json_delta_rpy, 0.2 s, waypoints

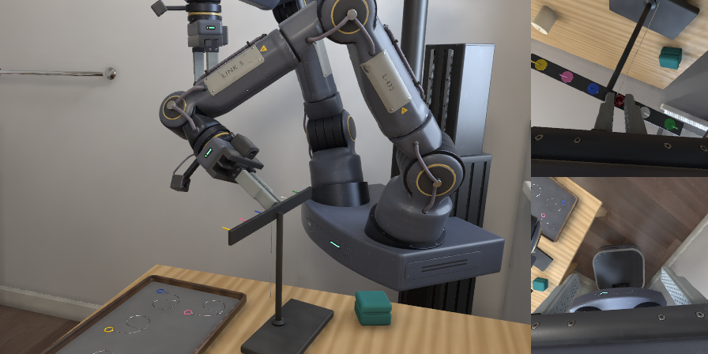R 440 -38 1137, 0 0 -100, 0 -100 0, 110. L 415 282 977, -43 74 -51, -69 -64 -34, 13. Camera 653 913 1191, -33 -91 -25, -94 34 1

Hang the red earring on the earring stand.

{"left": {"position": {"x": 0.0, "y": 0.1, "z": -0.1}, "grip": 0.25}}
